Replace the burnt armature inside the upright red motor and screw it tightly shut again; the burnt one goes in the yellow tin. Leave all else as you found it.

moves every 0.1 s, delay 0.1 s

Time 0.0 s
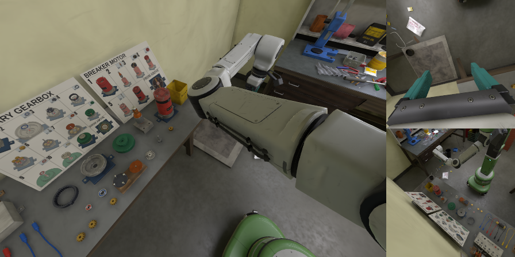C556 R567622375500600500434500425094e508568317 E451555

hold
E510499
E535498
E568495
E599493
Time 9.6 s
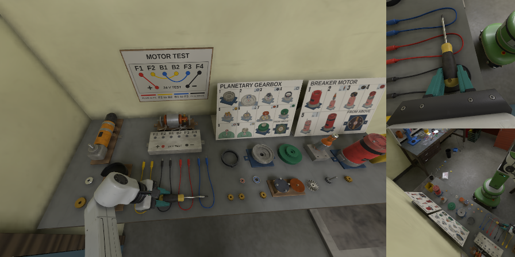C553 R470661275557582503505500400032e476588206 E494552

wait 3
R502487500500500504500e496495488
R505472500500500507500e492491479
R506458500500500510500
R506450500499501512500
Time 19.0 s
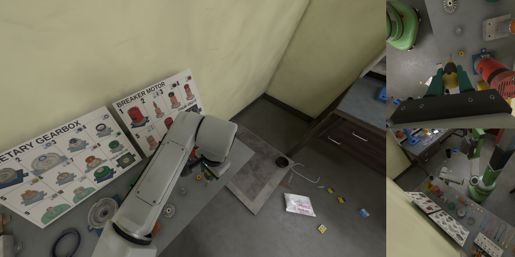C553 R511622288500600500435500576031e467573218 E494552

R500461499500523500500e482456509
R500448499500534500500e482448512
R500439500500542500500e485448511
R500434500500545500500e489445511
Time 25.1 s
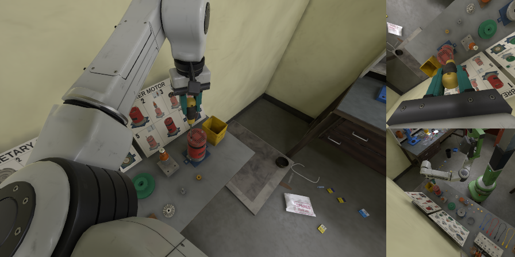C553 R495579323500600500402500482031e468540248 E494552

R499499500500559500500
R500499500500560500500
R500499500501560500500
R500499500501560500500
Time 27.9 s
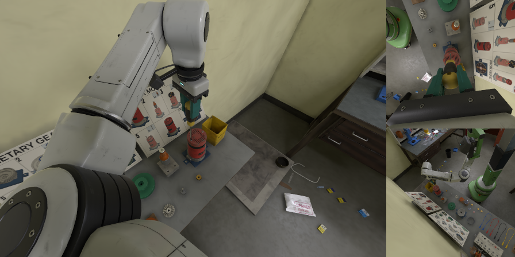C553 R495582323500600501428499569031e468543247 E494552

R501502500499438500500e503509502
R501502500500438499500
R501502500500438499500
R501502500500437499500e503511501
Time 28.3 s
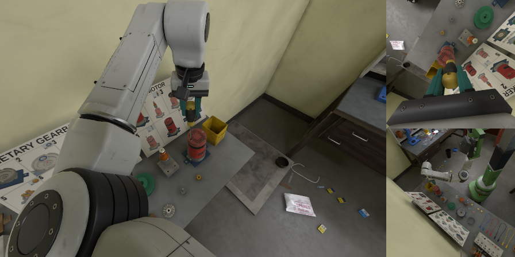C553 R495582323500600500403500476031e469548248 E494552

R501502500500437499500
R501502500500438499500e503510501
R501502500500438499500
R501502501500438500500
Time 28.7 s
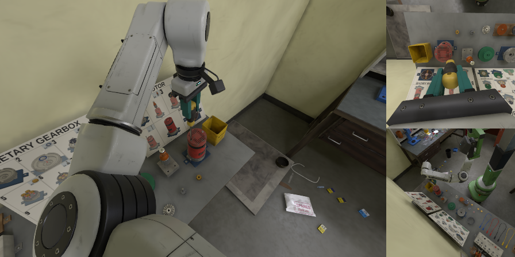C553 R495582323500600500459500409031e471551249 E494552

R501502501500438500500e505513502
R500502500501438499500
R499502500501438499500e503509500
R500501501501443500500e500501499
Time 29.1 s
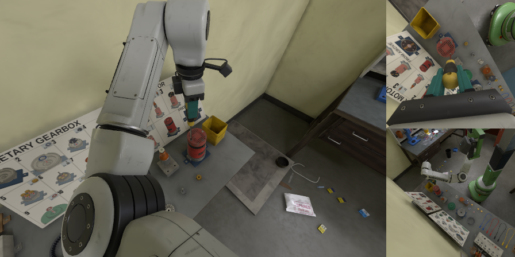C553 R495582323500600500535500406031e473554250 E494552

R500495501500465500500e497491499
R500490500501493500500e493481498
R500489500501525500500e486461493
R500493499500548500500e487459493
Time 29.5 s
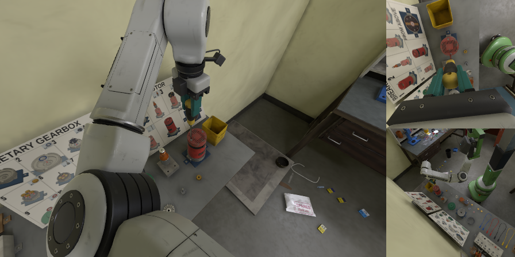C553 R496580323500600500564500423031e471551250 E494552

R500497499500559500500e493473496
R500499499500561499500
R500499499500560500500
R500499499500559500500
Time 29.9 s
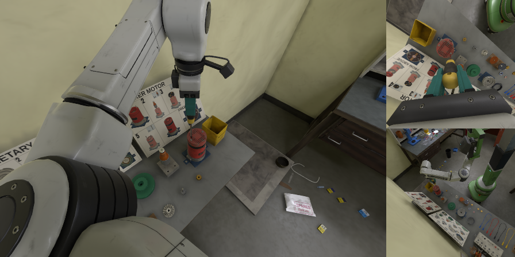C553 R496579323500600500485500401031e468540248 E494552

R500499499500558500500e501503501
R499500499500558500500
R500500500500558500500
R500499500500559501500
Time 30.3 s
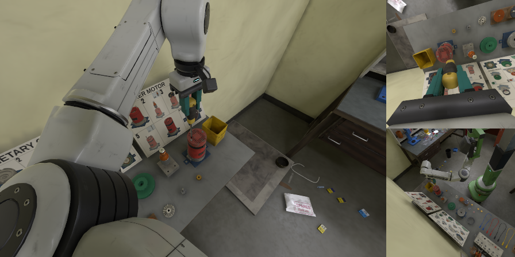C553 R495579323501600500411501455031e468540247 E494552

R500499500500559501500
R499499500500558500500
R499499500500559500500e500501500
R500499500500560500500
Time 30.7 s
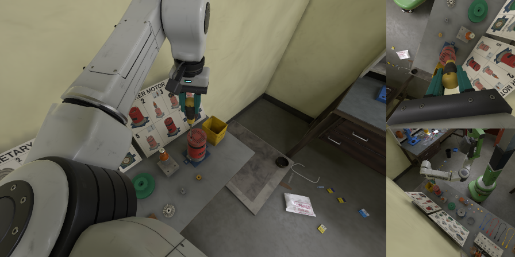C553 R495578323500600500408500538031e468540248 E494552

R500500500500560500500
R500499500500560500500
R500500500500559500500
R500500500500558500500e501503501
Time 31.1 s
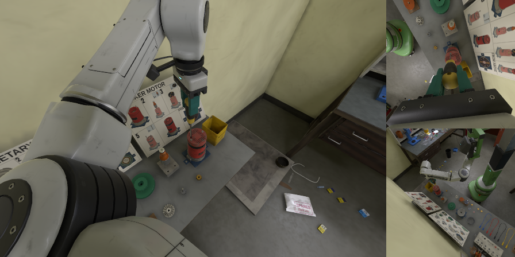C553 R495578323500600500470500595031e468539248 E494552

R500500500500558500500
R500499500501559500500
R500499500501559500500
R501499500500558500500
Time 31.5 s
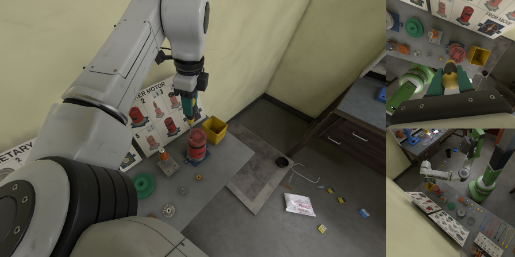C553 R495579323500600500543500590031e468540248 E494552

R501499501500549500500e502503503
R501499500500528500500
R500500500
R500500500500501500500
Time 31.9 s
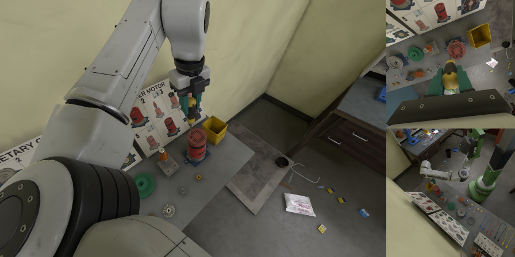C553 R495579323500600500584500554031e468540248 E494552

hold
R500501499
R500504499
R500507499e499498499
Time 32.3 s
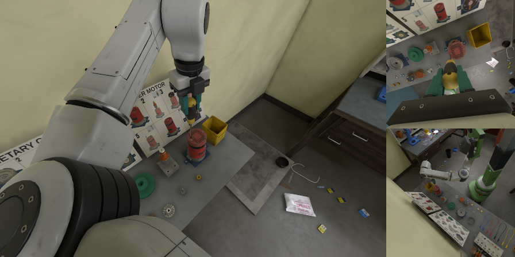C553 R495579323500600500585500553031e468541248 E494552

R501508499e498495498
R500507500500491500500e498497497
R500504500500468500500e500503499
R499502500500448500500e501506500
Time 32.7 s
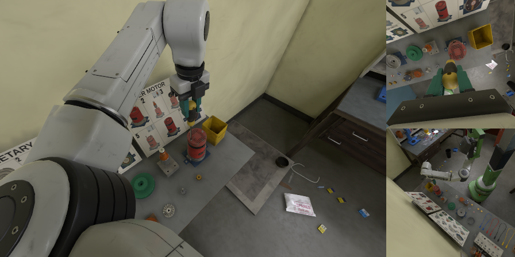C553 R495582323500600500572500569031e467540247 E494552

R500502499500440500500
R500502499500438500500e501507500
R500502499500438500500
R500502499499438500500
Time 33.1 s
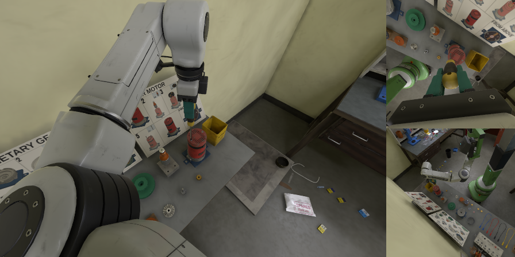C553 R495582323500600501493499600031e468543247 E494552

R500502499499438500500e502508501
R500502499499438500500
R500502499500438500500
R501502500499438500500e503509502
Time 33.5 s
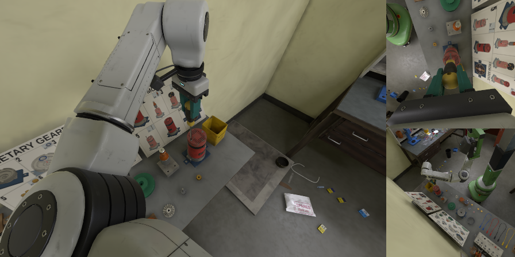C553 R495582323500600501418500557031e469546248 E494552

R501502500499438500500
R501502500500438500500
R500502499500438499500e503511500
R500502500500438499500
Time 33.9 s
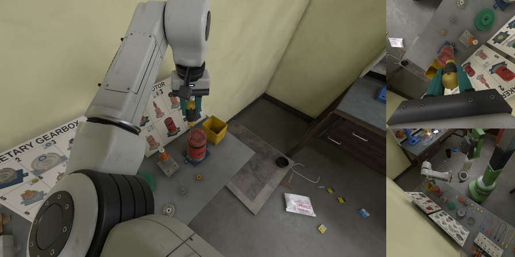C553 R495582323499600500402499482031e470549249 E494552

R501502500500438499500
R501502500500438500500e505512503
R501502500500438500500
R500502501500438499500e503508501
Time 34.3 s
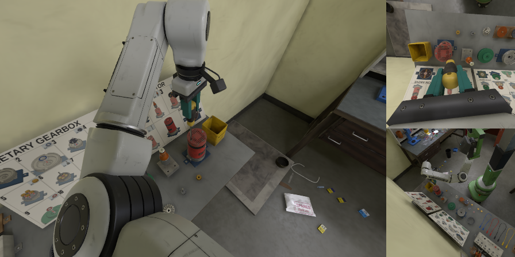C553 R495582323499600500463500407031e472554250 E494552

R500502501500438499500e501504499
R500502500501438500500e500502499
R501502500500438500500e500501499
R500499501500447500500e499498499
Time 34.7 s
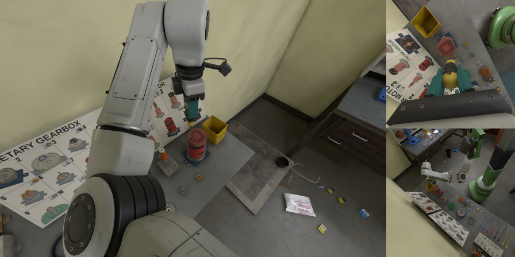C553 R495582323500600500539500408031e473554250 E494552

R500494501500470500500e497490500
R500489500501499500500e491475497
R500489499501531500500e486459493
R500494499500551500500e488462492
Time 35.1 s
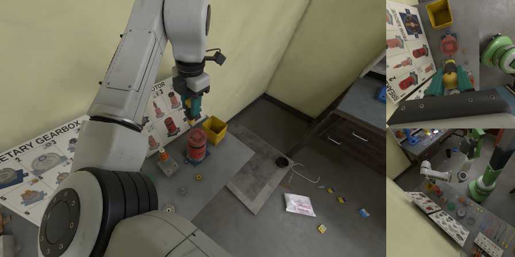C553 R496579323500600500555501416031e469545249 E494552

R500498499500559499500e494480495
R500499499500559499500
R500499499500560500500
R501499500500561500500
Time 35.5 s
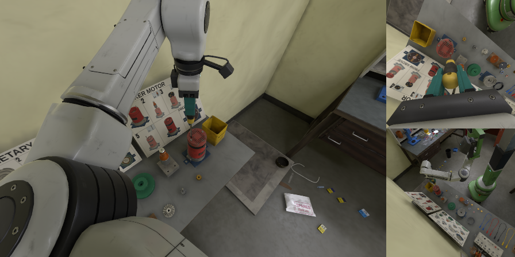C553 R495578323500600500483500401031e468540248 E494552

R500499500500560500500e501503501
R499499499500558500500
R500500499500558501500
R500500499500558501500
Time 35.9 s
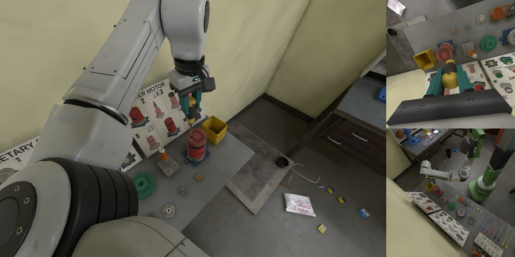C553 R495578323500600500414500449031e468540248 E494552

R500499500500559500500
R499499500500559500500
R499499500500559500500
R500500500500560500500
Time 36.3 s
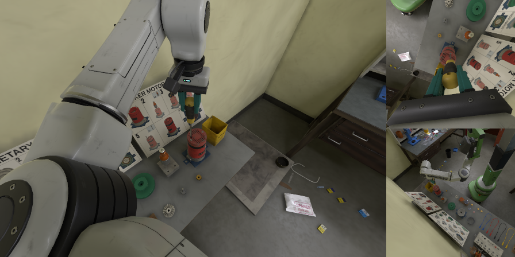C553 R495578323500600500409500542031e468539248 E494552

R500500500500560500500e501504501
R500499500500559500500
R500499500500559500500
R500499500500559500500
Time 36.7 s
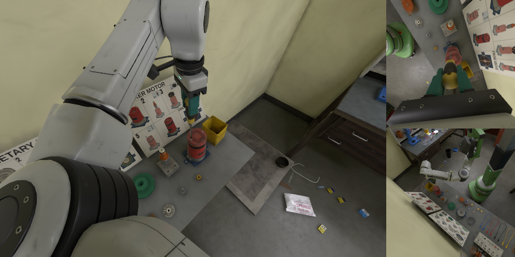C553 R495578323500600500474500597031e468540248 E494552

R500500500500558500500
R500499501500558500500e501503501
R501499500500559500500
R501500500500559500500
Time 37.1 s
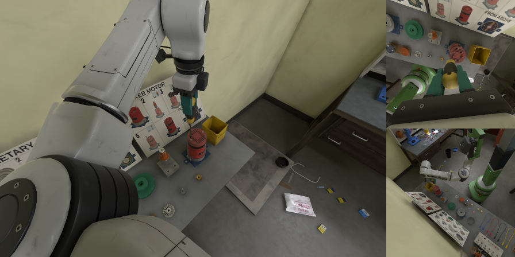C553 R495578323500600500546500589031e468540248 E494552

R500499500501546500500
R500499500500523499500
hold
hold
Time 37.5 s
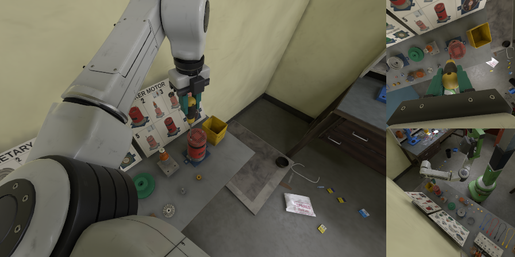C553 R495578323500600500585500553031e468540248 E494552

hold
R500507500
R501514500500496500500e498500496
R500511499500475501500e498500496
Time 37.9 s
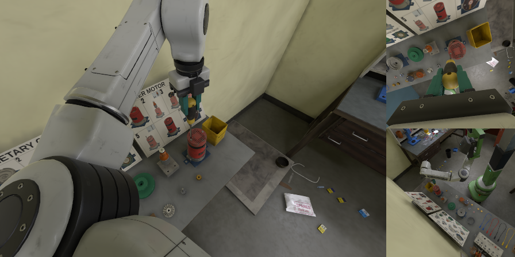C553 R495581323500600500583500555031e468540248 E494552

R500503499500453501500e499500498
R499502499500441500500
R499502499500438500500
R500502499500438500500e501507500
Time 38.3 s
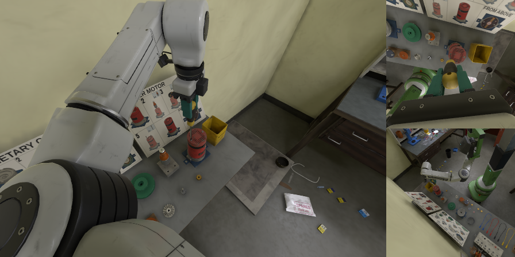C553 R495582323500600500532500595031e468541247 E494552

R500502499500438500500
R500502500499438500500
R500502500499438500500
R501502499500438500500e502508501
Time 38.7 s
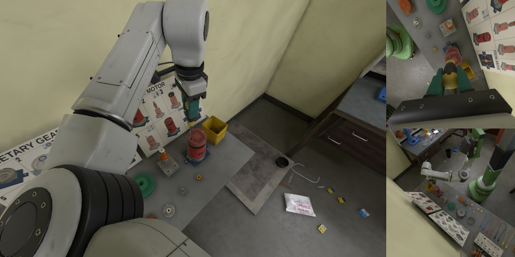C553 R495582323500600500437500578031e469545248 E494552

R501502499500438500500
R500502500500438499500
R500502500500438499500e503510501
R501502500500438499500
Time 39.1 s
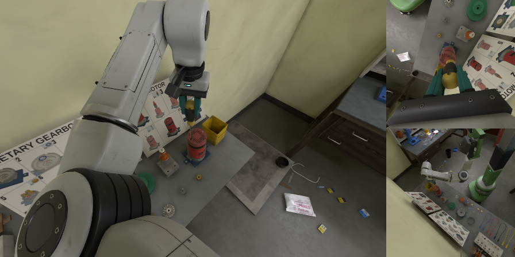C553 R495582323500600500400500499031e470548249 E494552

R501502500500438500500
R501502500500439500500e504511502
R501502500500439499500
R500502500501438499500
